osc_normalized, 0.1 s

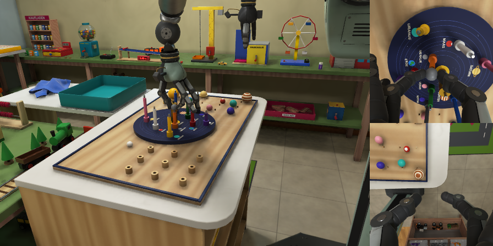R 409 -363 251, 0 0 -100, 10 -100 0, 31, tips 0 -25 145, 23 102 129, 0 23 146, -23 102 129. L 555 65 108, -5 1 -100, 99 -15 -5, 14, tips 0 17 144, 23 -89 140, 0 -15 146, -23 -77 145. Base. Camera 162 891 435, 36 -84 -40, -92 -38 -3

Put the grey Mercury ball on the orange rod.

[0.000, 0.000, 0.000, 0.000, 0.000, 0.000, 0.51, 0.000, 0.000, 0.000, 0.000, 0.000, 0.000, 0.000, 0.000, 0.000, 0.000, 0.000, 0.000, 0.000, 0.000, 0.000, 0.000, 0.000, 0.000, 1.00, 0.000, 0.000, 0.000, 0.000, 0.000, 0.000, 0.000, 0.000, 0.000, 0.000, 0.000, 0.000, 0.000, 0.000, 0.000]
